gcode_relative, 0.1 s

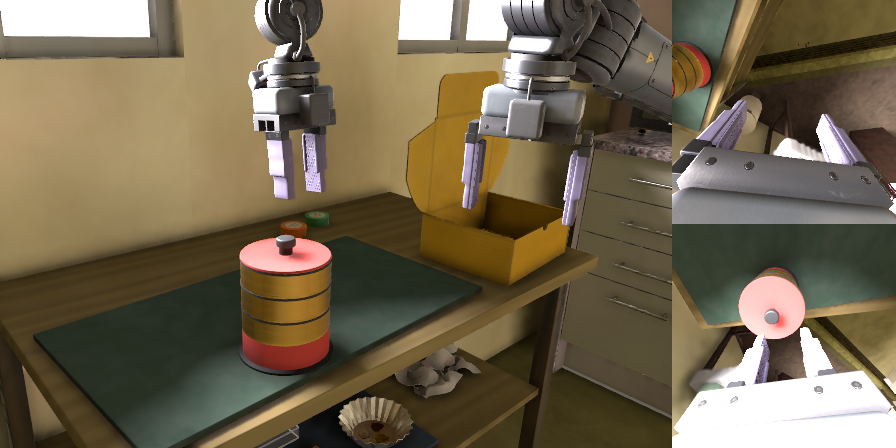R 397 -299 247, 4 12 -99, -95 30 0, 44. L 391 -29 265, 0 0 -100, 0 100 0, 94. Camera 1025 59 444, -85 -41 -33, -45 89 3

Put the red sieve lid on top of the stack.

M2
